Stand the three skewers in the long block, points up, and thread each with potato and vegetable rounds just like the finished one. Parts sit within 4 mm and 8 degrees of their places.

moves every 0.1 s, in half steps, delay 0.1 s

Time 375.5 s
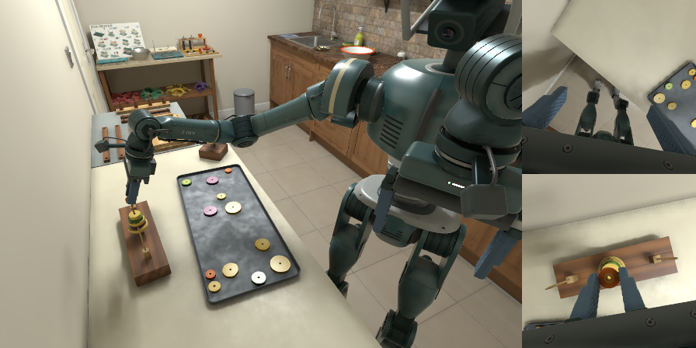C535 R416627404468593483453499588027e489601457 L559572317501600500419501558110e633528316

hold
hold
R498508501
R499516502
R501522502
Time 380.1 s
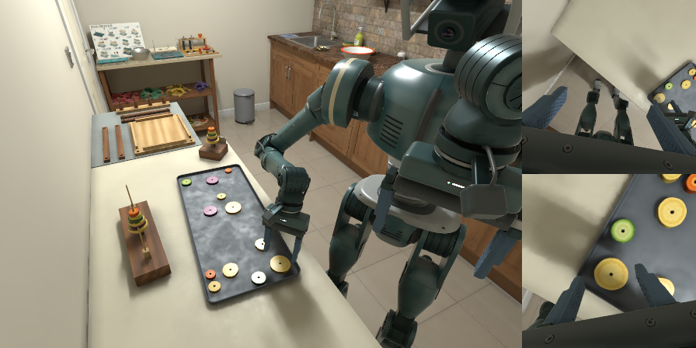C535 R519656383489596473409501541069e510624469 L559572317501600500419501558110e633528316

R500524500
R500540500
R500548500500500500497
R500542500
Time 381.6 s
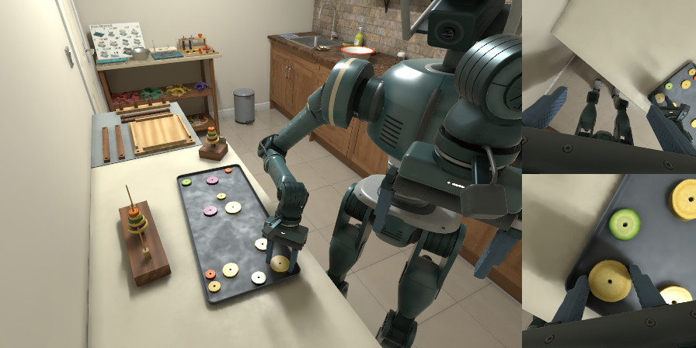C535 R519667383489596474409501541055e513625471 L559572317501600500419501558110e633528316

hold
R500484500
R498466501
R485442504
R467426509500502500500
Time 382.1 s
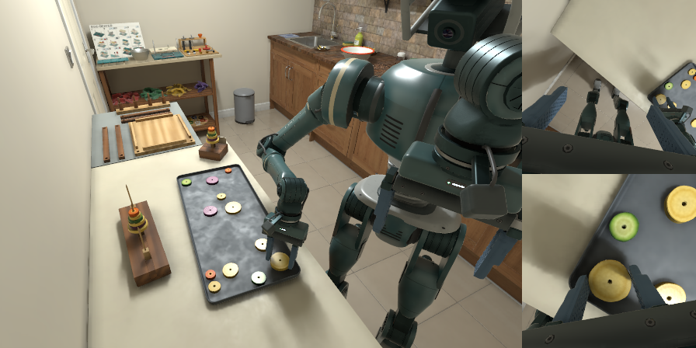C535 R518662383489596474409501541055e512625471 L559572317501600500419501558110e633528316

R438434514500506500500
R412452521500508500500
R399464525500508500500e472458528
R398466523500508500500e478462525
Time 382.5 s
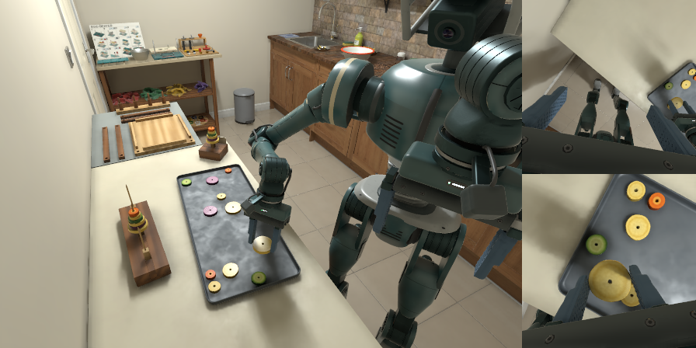C535 R504650387488596474411501545055e505618473 L559572317501600500419500558110e633528316

R398466521500508500500
R395466517500508500500
R393466512500510500500
R395466503501510502500
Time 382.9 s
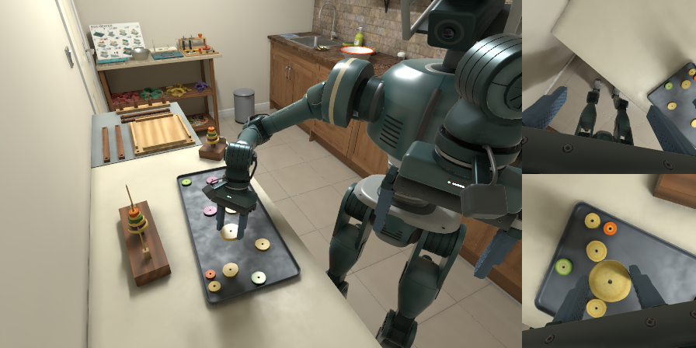C535 R482643391487596475413501550055e500610477 L559572317501600500419500558110e633528316

R396466497501508502500
R396466490500508500500
R396466484500510500500
R399468477500510500500e476492434
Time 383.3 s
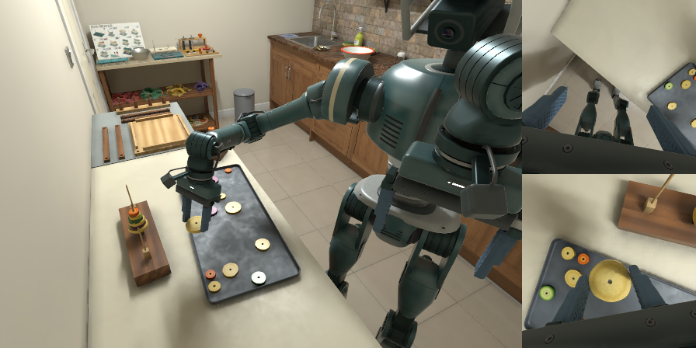C535 R460636390486596476417501556055e495605471 L559572317501600500419501558110e633528316

R398466473501508502500
R399468471501508502500
R406468473501508502500
R417474476501508502500
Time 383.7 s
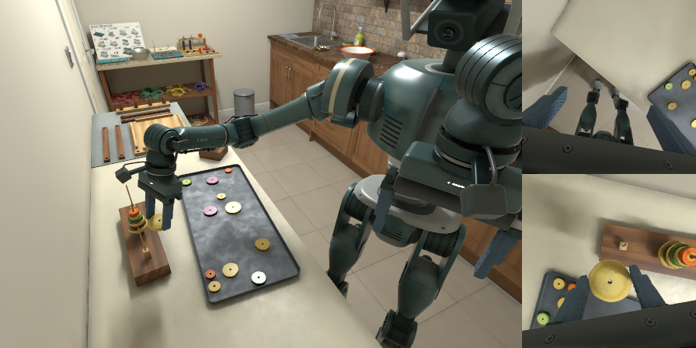C535 R438629384484596477420501561055e489601456 L559572317501600500419501558110e633528316

R442488482
R470504489
R489508497
hold
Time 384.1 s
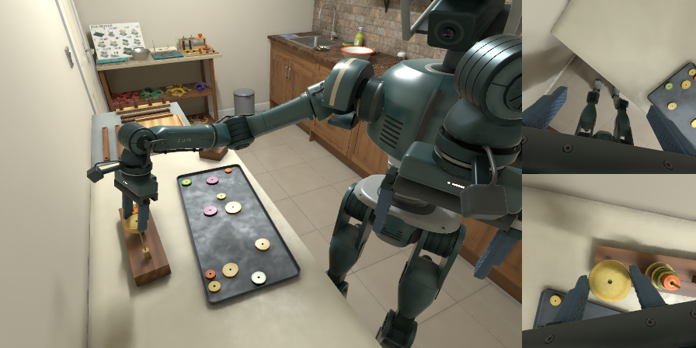C535 R427627381483596478422500563055e486596446 L559572317501600500419501558110e633528316

hold
hold
R499508498
R499516498
R499522498
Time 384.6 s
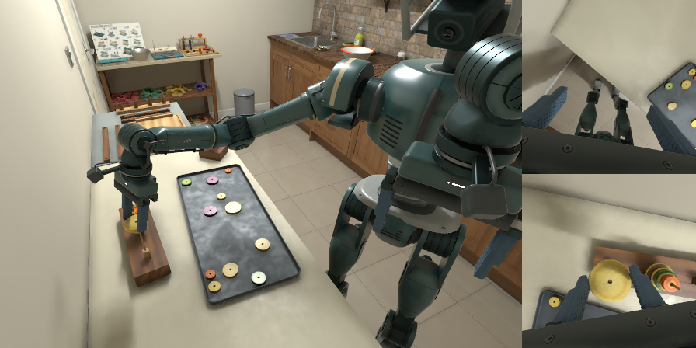C535 R427628381482596478422500563055e487596445 L559572317501600500419501558110e633528316

R500522500
R500530500
R500540500
R500554500
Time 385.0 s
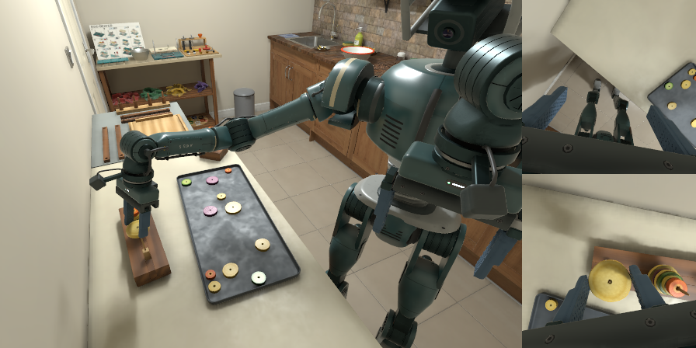C535 R427633381482596478422500563055e487598446 L559572317501600500419501558110e633528316

R501566502
R502566501e512526499
R502556499e513524494
R500538500
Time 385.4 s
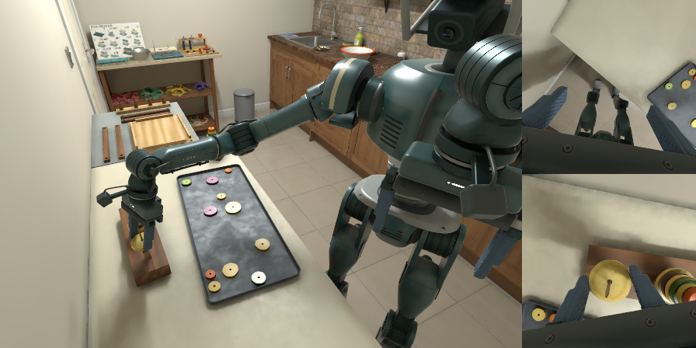C535 R427646381482596478422500563055e489602446 L559572317501600500419501558110e633528316

R500520500500502500515
hold
R500502500500500500500
hold
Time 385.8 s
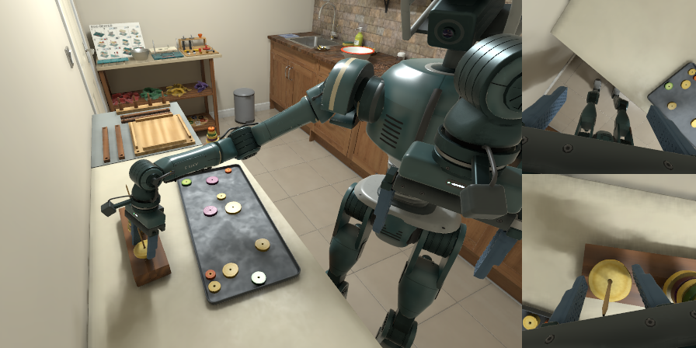C535 R428651381482596478423500563067e491605446 L559572317501600500419501558110e633528316

hold
hold
R500484500
R500464500
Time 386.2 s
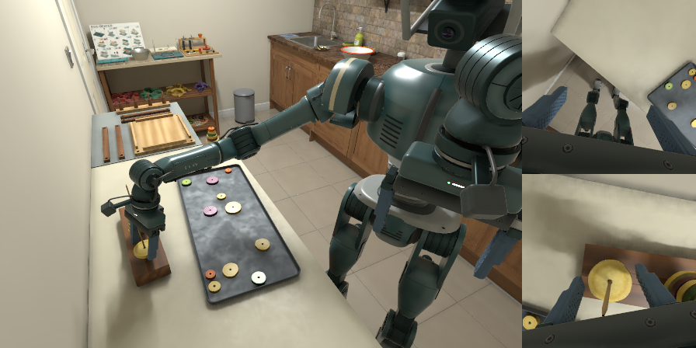C535 R428651381482596478422500563070e491604446 L559572317501600500419501558110e633528316

R500434500
R502412501
R510408508500502500500
R522424519500504500489
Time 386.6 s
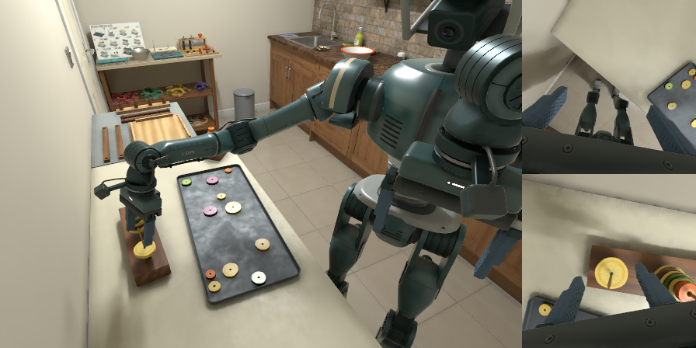C535 R428636381482596478423500563070e488600446 L559572317501600500419501558110e633528316

R543462538498506501500
R562502554496508501500e519524588
R569530566497510503500e530528604
R569540573499512502500
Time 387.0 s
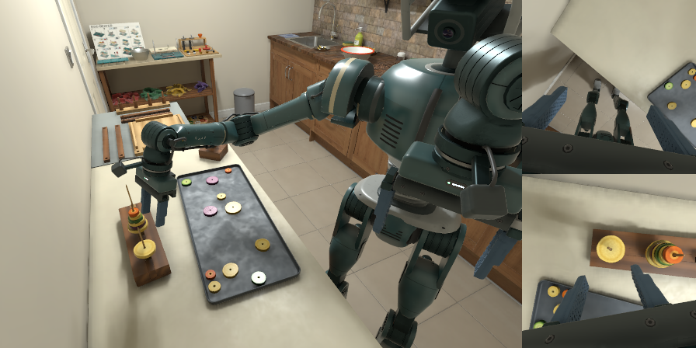C535 R438630390480595477426500567059e489600458 L559572317501600500419500558110e633528316

R565544574498512501500
R559542573498510501500e545504598
R550544580496510501500e562526585
R546546589496512501500e575534580
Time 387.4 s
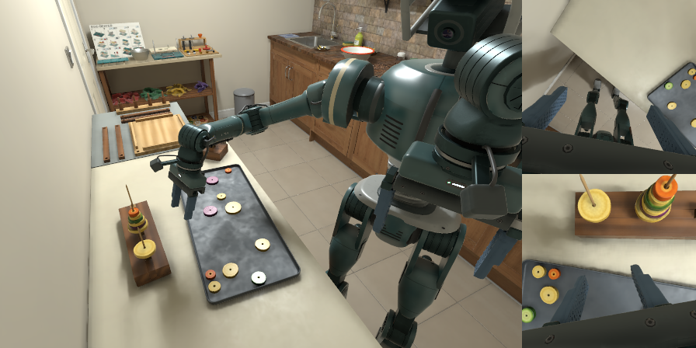C535 R451639406477595477432500573059e497602480 L559572317501600500419500558110e633528316

R536546598499512502500e581524580
R528544598499512502500e581516572
R524542597499512502500
R520542592499510502500
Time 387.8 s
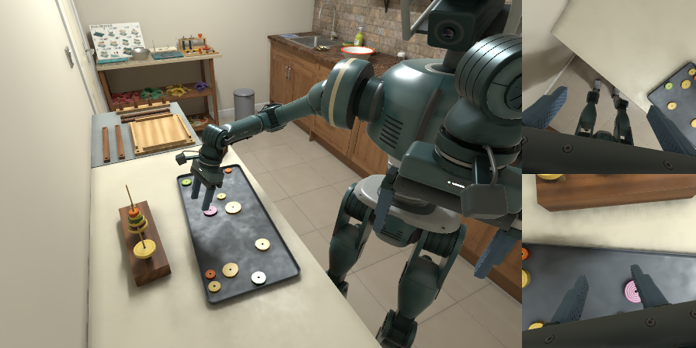C535 R458648426473594477438502579059e514608497 L559572317501600500419500558110e633528316

R511540565501506502500
R505536534
R501524512502502499500
R502512501500502500500
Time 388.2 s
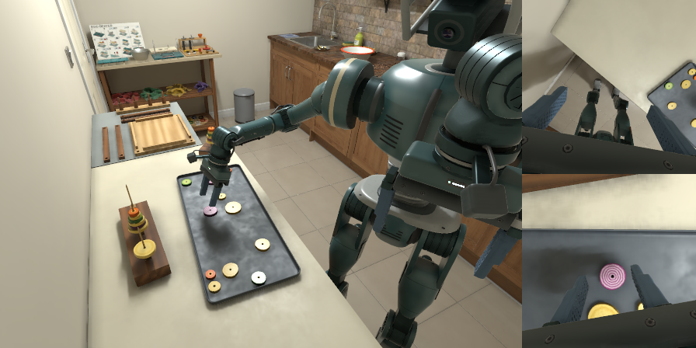C535 R460656438471593478441501581059e527611504 L559572317501600500419500558110e633528316

hold
hold
R498510501
R498522501
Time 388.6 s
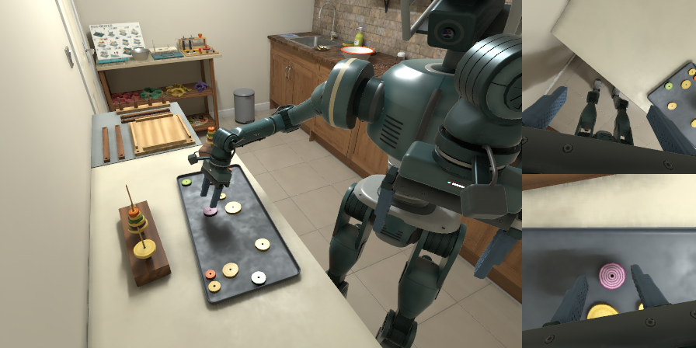C535 R461656438471593478442501582059e528612504 L559572317501600500419501558110e633528316

R500540500
R500550500500500500497
R500542500
R500526500
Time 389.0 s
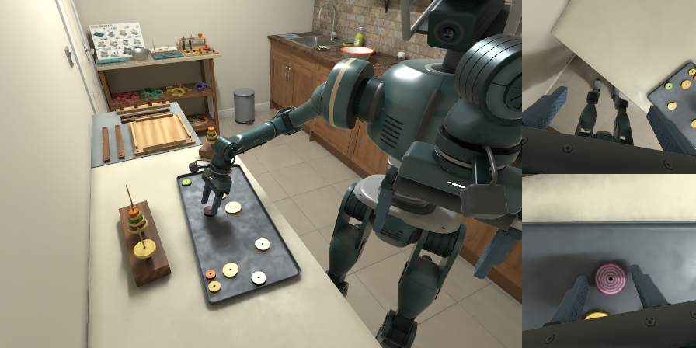C535 R460665438471593478442501582056e529614503 L559572317501600500419501558110e633528316

R500512500500500500497
R500504500
R500500500500500500497
hold
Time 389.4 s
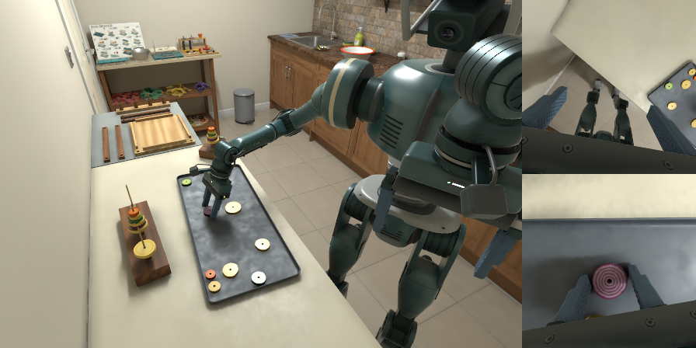C535 R460667438471593478442501582050e530615503 L559572317501600500419501558110e633528316

R500500500500500500497
hold
R500500500500500500497
hold
hold
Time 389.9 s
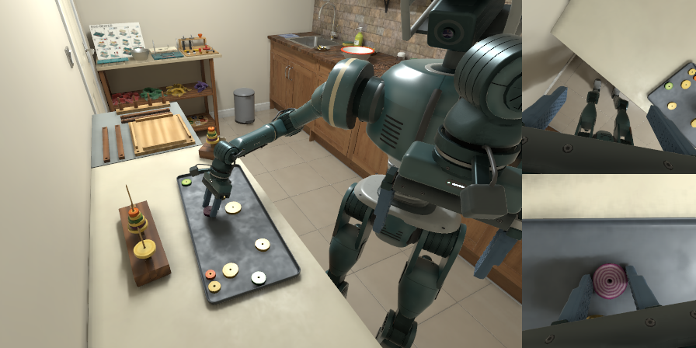C535 R460667438471593478442501582046e530615503 L559572317501600500419501558110e633528316

R500500500500500500497
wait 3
R500484500
R498466499
R489440490
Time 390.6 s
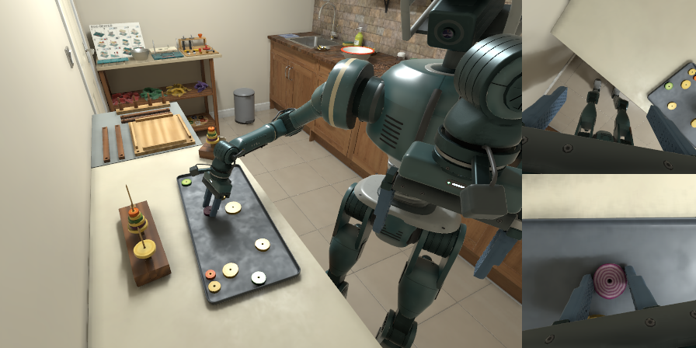C535 R461666438471593478442501582044e530614503 L559572317501600500419501558110e633528316

R478424479
R458428457
R440442439
R433452427
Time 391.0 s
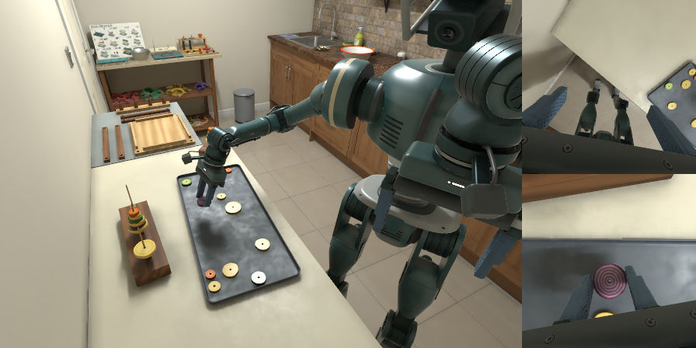C535 R456653433471593478442501581044e521610501 L559572317501600500419501558110e633528316

R434454424
R441456425e423466436
R445456424e435478426
R452458420e447492417
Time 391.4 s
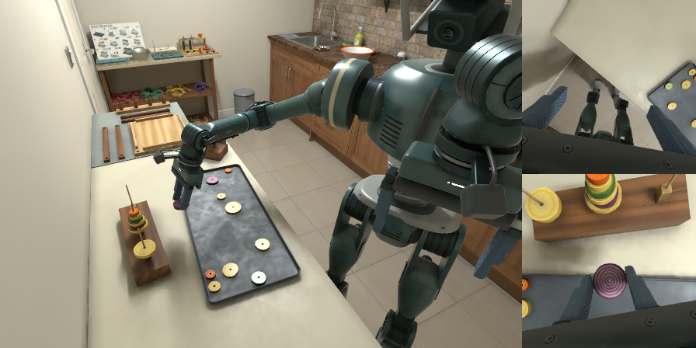C535 R442643417471593479442501582044e502603489 L559572317501600500419501558110e633528316

R455456415e455500407
R462456411e460504397
R467454405e467500391
R474456408e474494395
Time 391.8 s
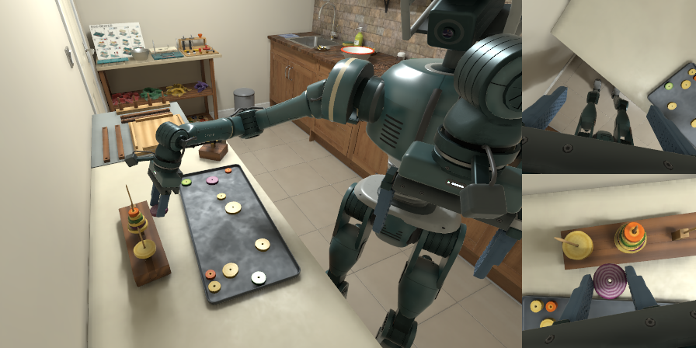C535 R432634400471593479442500581044e492602469 L559572317501600500419501558110e633528316

R478458417
R484476440
R491496465
R496506486500500500500
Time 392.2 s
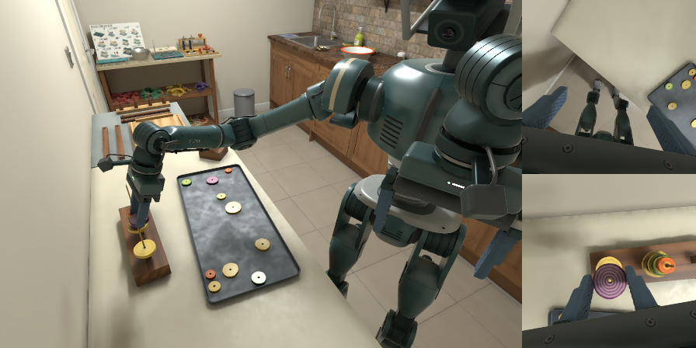C535 R428626383470593479442500581044e488600450 L559572317501600500419501558110e633528316

hold
hold
R500506500
R498514501
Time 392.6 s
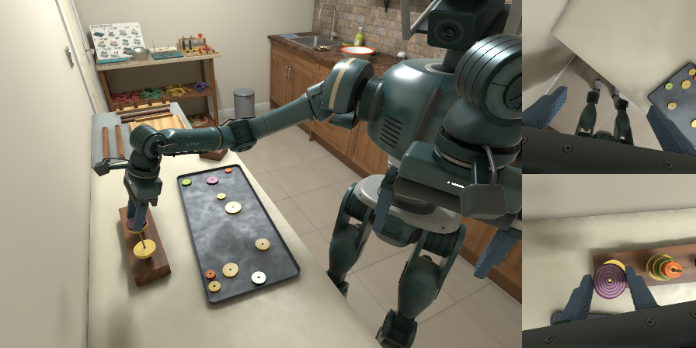C535 R427627381471593479442500581044e488600448 L559572317501600500419501558110e633528316

R498520501
R500522500
R502526499
R500534500
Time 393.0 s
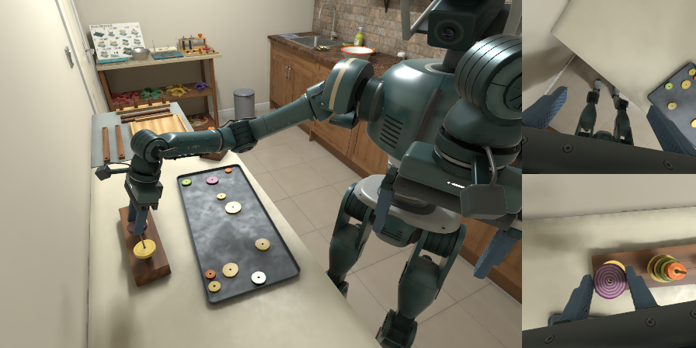C535 R427631381471593479442500581044e489601449 L559572317501600500419501558110e633528316

R500548500
R501560502
R501558502
R500550500
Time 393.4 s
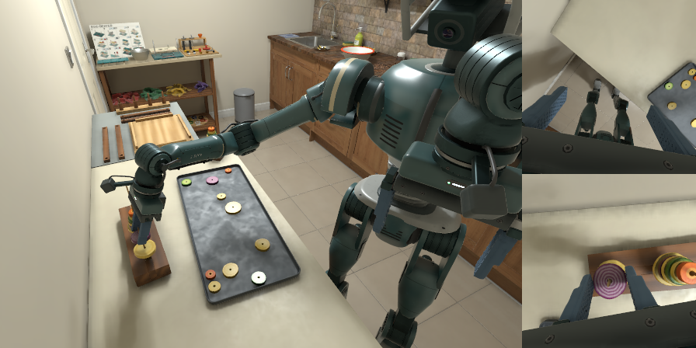C535 R427640381471593479442500581044e490604450 L559572317501600500419501558110e633528316

R500534500
R502520499500500500516
R500506500
hold
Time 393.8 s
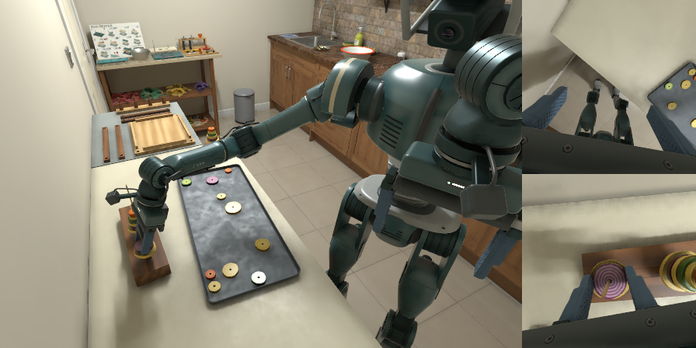C535 R427648381471593479442500581048e492606450 L559572317501600500419501558110e633528316

hold
hold
hold
R500484500
R500464500
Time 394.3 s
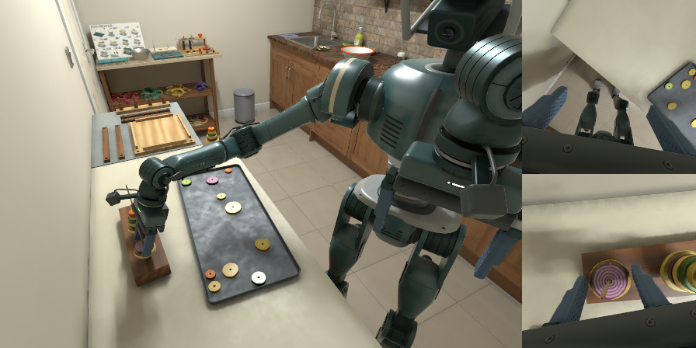C535 R427648381471593479442500581060e492606450 L559572317501600500419501558110e633528316

R500434500e491484496
R504414499500498500500e488478493
R519418493500496500500
R538442488500494500500
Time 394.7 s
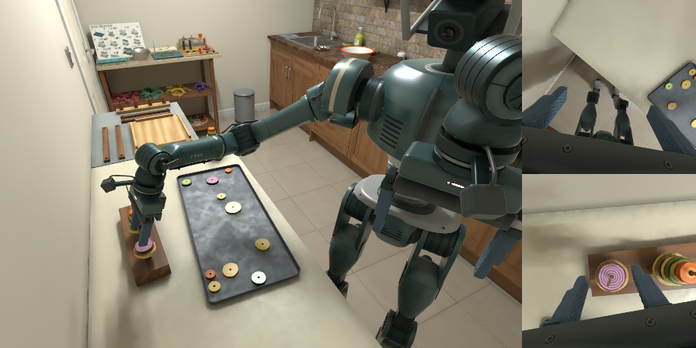C535 R427636381470593478441500581060e490603450 L559572317501600500419501558110e633528316

R563484479500492500500
R582522474500490500496
R594544473500488500500
R600550478500486500500
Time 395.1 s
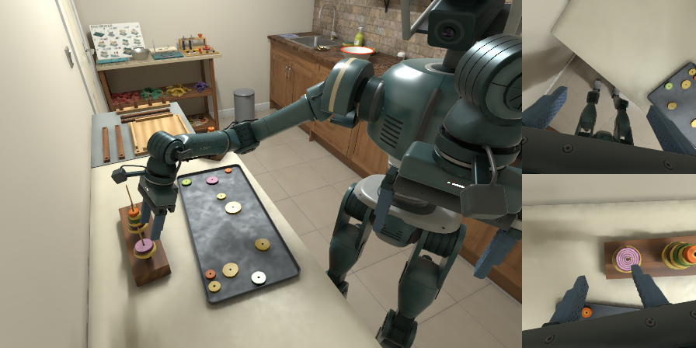C535 R440631377471593477437500578056e490604452 L559572317501600500419501558110e633528316

R600550486499486498500e527538524
R598550495499488498500
R598550503500488500500
R600550509500486500500
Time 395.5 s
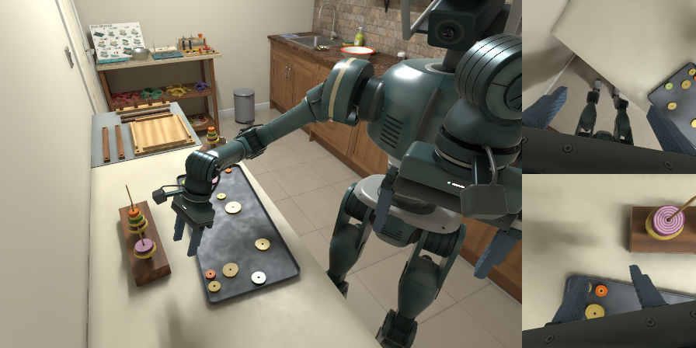C535 R461641374474593474430500571056e496612458 L559572317501600500419501558110e633528316

R592548513500486500500
R585546515501488498500
R557542512
R528536505500496500500
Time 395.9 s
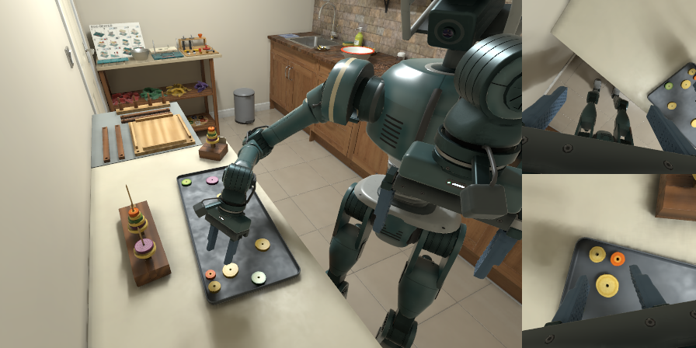C535 R481651377477593471423500564056e501617466 L559572317501600500419501558110e633528316

R509522502
hold
hold
hold
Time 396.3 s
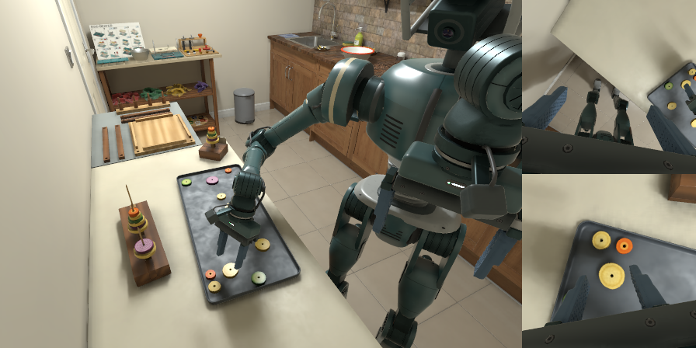C535 R485656378477593471422501563056e503618468 L559572317501600500419501558110e633528316

R498510499
R498524499
R500542500
R500548500500500500497
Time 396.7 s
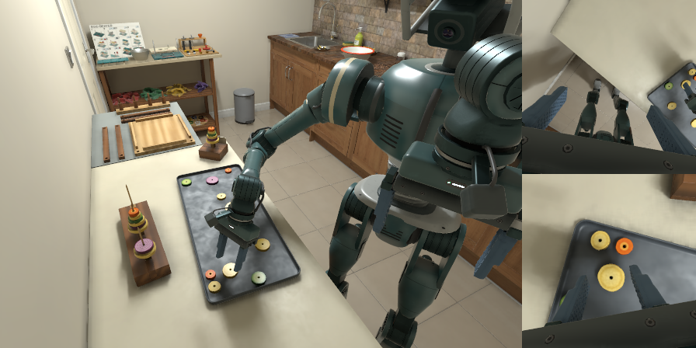C535 R484659378477593471422500563056e504618468 L559572317501600500419501558110e633528316

R500542500
R500526500
R500514500
hold
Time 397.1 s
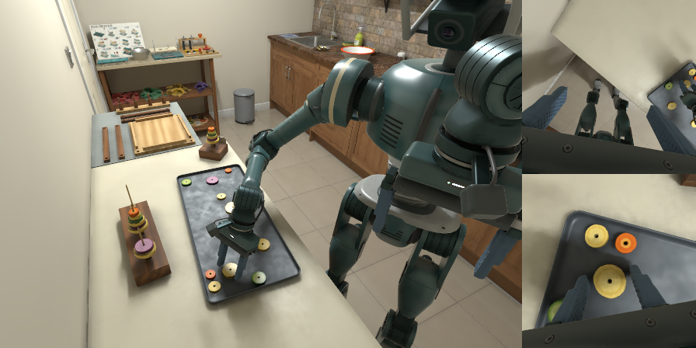C535 R484667378477593471422501563054e506620468 L559572317501600500419501558110e633528316

R500500500500500500497
hold
R500500500500500500497
hold
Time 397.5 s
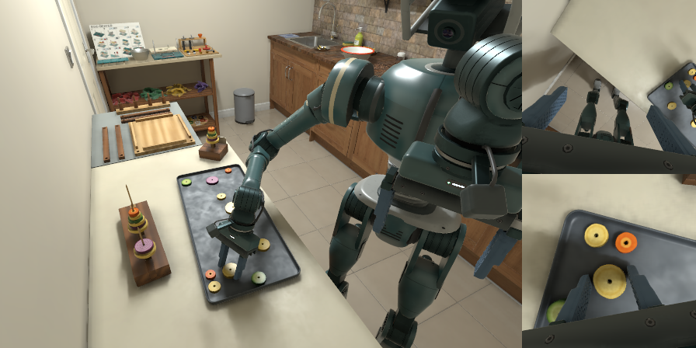C535 R484667378477593471422501563047e506621468 L559572317501600500419501558110e633528316

R500500500500500500497
hold
R500500500500500500497
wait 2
R500500500500500500497
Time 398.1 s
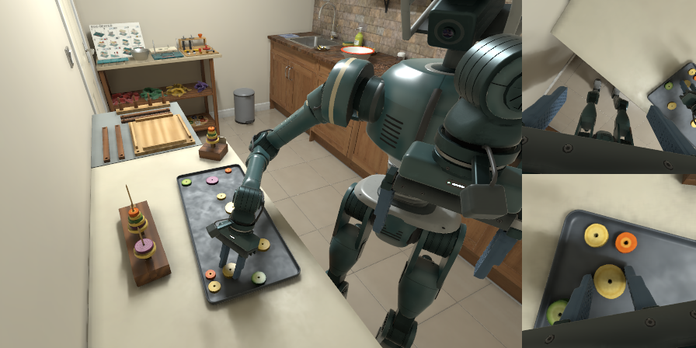C535 R484667378477593471422501563042e506621468 L559572317501600500419501558110e633528316

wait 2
R500482500
R496462501
R485432504
R470414510e473474499
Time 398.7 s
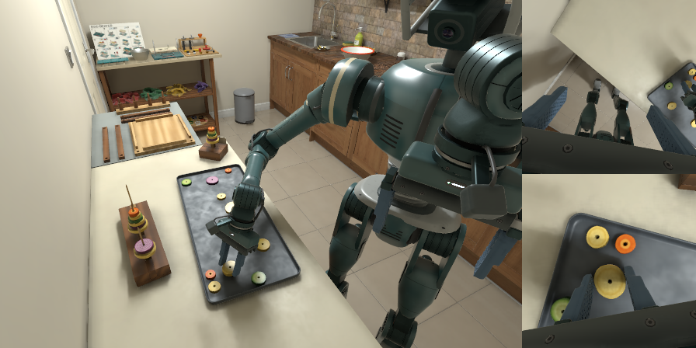C535 R484664378477593471422501563042e505619468 L559572317501600500419501558110e633528316

R444412517
R423424522
R412430525
R408432526
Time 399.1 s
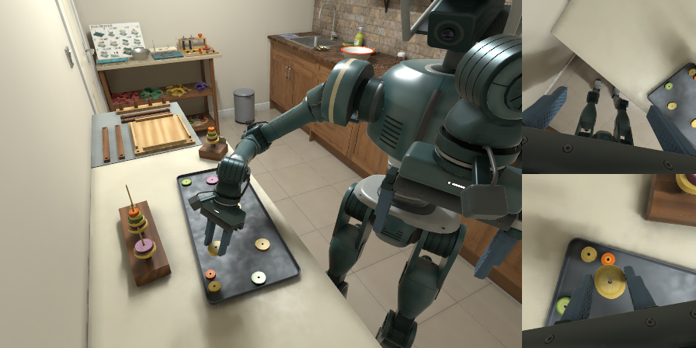C535 R473646381477593471422500563042e499612469 L559572317501600500419500558110e633528316

R407434523
R406438519
R401444510
R397452500
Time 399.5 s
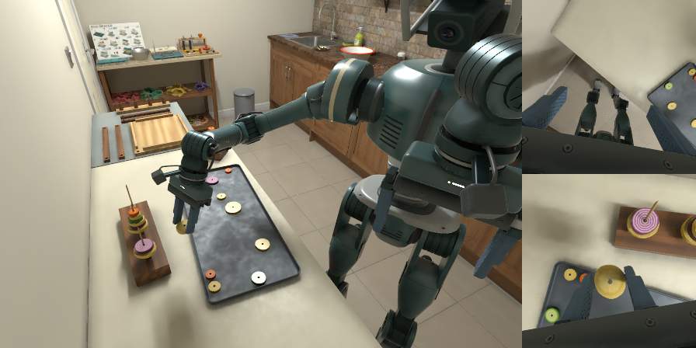C535 R453633386477593471422501563042e493604468 L559572317501600500419501558110e633528316

R400470483
R406486473
R435504474
R465514484
